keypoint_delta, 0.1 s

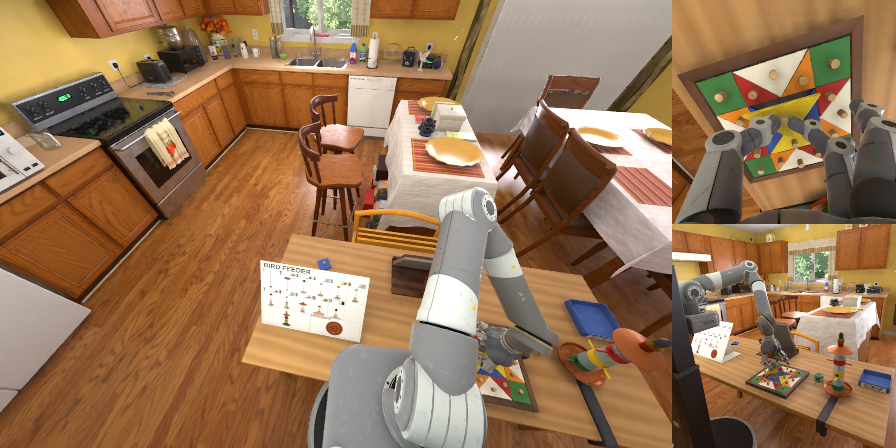R 533 923 189, 2 100 5, 48 -6 87, 8, tips 0 -16 175, 30 94 176, 0 15 177, -30 97 176. Base. Camera 1003, 0 75 66, 100 0 0

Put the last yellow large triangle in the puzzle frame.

R500505500504499508497500495t500508497i500500500m500485494r500501500
